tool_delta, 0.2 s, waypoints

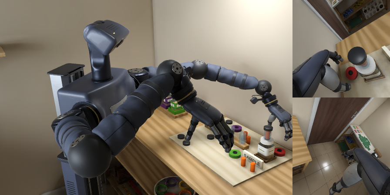R 149 468 780, 0 100 0, 91 0 -43, 96, tips 15 -12 123, 21 106 124, 4 106 125, -13 107 122, -28 104 102. L 563 748 1275, -1 100 0, -65 0 76, 69, tips 15 -4 124, 24 -89 125, 6 -89 125, -10 -40 66, -22 -39 59. Base. Camera 857, -2 39 92, 100 5 0

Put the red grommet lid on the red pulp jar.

R500499500 L496487539501499502499t500500500i500500500m500500500r500500500l500500500 B500500500
